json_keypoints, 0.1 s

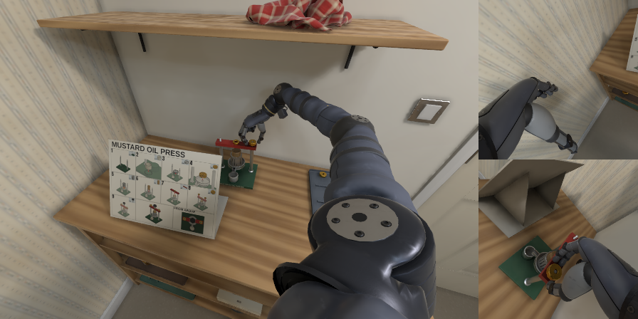R 521 -588 191, 0 0 -100, 72 69 0, 37, tips 15 21 124, 24 73 125, 7 73 125, -10 40 66, -22 39 60. L 556 253 428, 0 0 -100, -100 0 0, 96, tips 15 12 123, 21 -106 124, 4 -106 125, -13 -107 122, -28 -104 102. Base. Head -47 41. Camera 107 -62 669, 51 -55 -66, -73 -68 0
{"right": {"points": [521.7, -587.4, 311.1, 500.9, -607.5, 191.2, 542.1, -567.7, 191.0], "thumb": [14.8, 20.5, 124.2], "index": [24.0, 72.6, 125.3], "middle": [6.6, 73.0, 125.3], "ring": [-9.6, 40.3, 65.9], "little": [-21.5, 38.9, 59.5]}, "left": {"points": [555.5, 252.9, 548.2, 497.6, 252.8, 428.1, 613.6, 252.9, 428.2], "thumb": [15.1, 12.0, 123.1], "index": [21.1, -105.7, 124.2], "middle": [4.0, -106.2, 125.3], "ring": [-12.5, -106.9, 121.5], "little": [-28.1, -104.4, 102.2]}, "base": [0.0, 0.0, 0.000], "head": [-0.821, 0.716]}

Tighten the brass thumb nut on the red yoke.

{"right": {"points": [521.9, -586.8, 310.8, 504.9, -610.2, 190.9, 537.8, -563.4, 190.7], "thumb": [15.0, 20.6, 124.2], "index": [23.9, 72.6, 125.3], "ring": [-9.7, 40.6, 65.2], "little": [-21.3, 38.9, 59.6]}, "left": {"points": [556.0, 253.3, 548.0, 498.1, 253.2, 427.9, 614.1, 253.2, 428.0]}, "head": [-0.819, 0.715]}
